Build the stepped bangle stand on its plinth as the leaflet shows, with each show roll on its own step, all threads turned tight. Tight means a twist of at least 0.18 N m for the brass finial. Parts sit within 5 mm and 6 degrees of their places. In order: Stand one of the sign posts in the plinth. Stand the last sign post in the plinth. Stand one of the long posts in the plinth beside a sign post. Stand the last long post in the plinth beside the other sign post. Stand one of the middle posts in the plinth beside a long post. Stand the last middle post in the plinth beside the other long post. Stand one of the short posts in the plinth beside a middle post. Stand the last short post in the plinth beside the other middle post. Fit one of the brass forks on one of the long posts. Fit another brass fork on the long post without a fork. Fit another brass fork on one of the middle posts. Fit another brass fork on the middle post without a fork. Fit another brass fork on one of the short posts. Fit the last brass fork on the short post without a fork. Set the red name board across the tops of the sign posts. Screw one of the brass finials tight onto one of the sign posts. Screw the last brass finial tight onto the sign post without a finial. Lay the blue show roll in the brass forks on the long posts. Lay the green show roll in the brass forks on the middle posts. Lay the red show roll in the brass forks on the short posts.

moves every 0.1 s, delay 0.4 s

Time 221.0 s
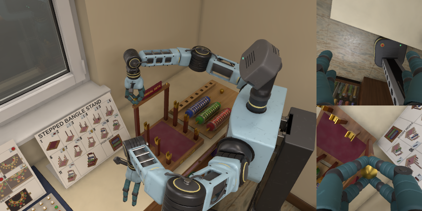C541 R471712501500600500401500516000t519493630i519505631m481506630r481494631e545668519 L479729396500600500544500590112t519566631i519434631m481434631r481566631e512646333

R502500500500571500500
R502500501500571500500
R502501501500571500500
R502501501500570500500
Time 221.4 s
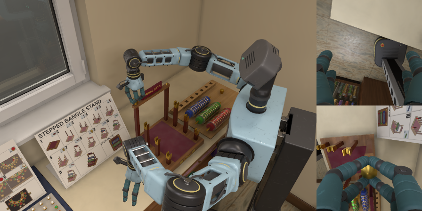C541 R471712501500600500441500581000t519493630i519505631m481506630r481494631e545668519 L479729396500600500544500590112t519566631i519434631m481434631r481566631e512646333

R502501500500570499500
R502501500500570499500
R502501500500571499500
R502500501501571500500i500487494
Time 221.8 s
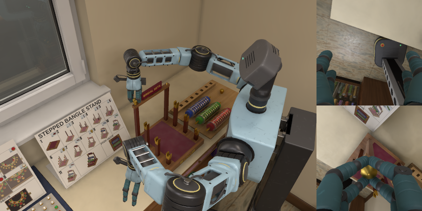C541 R471712501500600500519500598000t519493630i519505631m481506630r481494631e545667519 L479729396500600500544500590112t519566631i519434631m481434631r481566631e512646333

R502500501501571500500
R502501501500570500500e498495498
R502501500500570500500
R502501500500570500500
